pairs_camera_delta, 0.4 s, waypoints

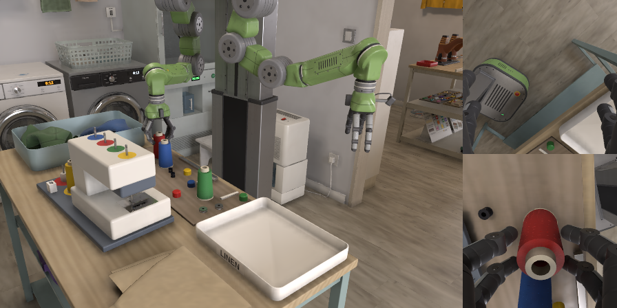R -286 -60 1569, -1 92 39, 88 -18 45, 43, tips 18 -30 147, 18 30 147, -18 30 146, -18 -30 146. L 383 -47 1208, -2 92 39, -14 39 -91, 126, tips 18 74 147, 18 -74 147, -18 -74 147, -18 74 147. Base. Camera 1422, 1 -92 -39

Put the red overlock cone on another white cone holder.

R: position x=+0 y=+0 z=+0 grip=-28 thumb thumb_x=+0 thumb_y=+12 thumb_z=-2 index index_x=+0 index_y=-14 index_z=-3 middle middle_x=+0 middle_y=-14 middle_z=-2 ring ring_x=+0 ring_y=+14 ring_z=-3 | L: position x=+0 y=+0 z=+0 rotation rx=+0.1 ry=+0.0 rz=-0.1 | base forward=+0 left=+0 turn_left=+0.0
